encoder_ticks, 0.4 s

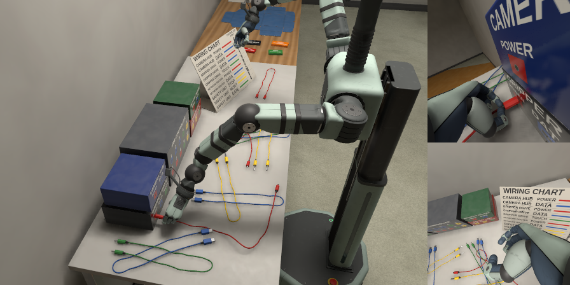R joints 165 29 -20 97 -21 -52 45, 478 -309 1159, -11 84 -53, 65 -35 -68, 14, tips 14 20 90, 14 58 91, 5 37 62, -8 34 56. L joints 98 10 4 65 38 2 79, 622 416 831, 47 2 -88, 3 -100 -1, 0, tips 12 -31 90, 16 -44 93, 6 -38 53, -8 -36 47. Torso joints 761. Base. Camera 269 1160 1867, 17 -74 -65, -98 -21 -1
3921,2382,1819,3154,1807,1454,2557,14,14,20,90,14,58,91,5,37,62,-8,34,56,3159,2164,2093,2789,2477,2076,2951,0,12,-31,90,16,-44,93,6,-38,53,-8,-36,47,761,0,0,2048

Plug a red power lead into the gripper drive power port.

3916,2383,1822,3149,1807,1453,2558,14,14,20,90,14,58,92,6,36,63,-8,34,56,3152,2159,2094,2764,2472,2067,2946,0,18,-53,76,21,-23,74,5,-38,53,-8,-36,47,761,0,0,2048
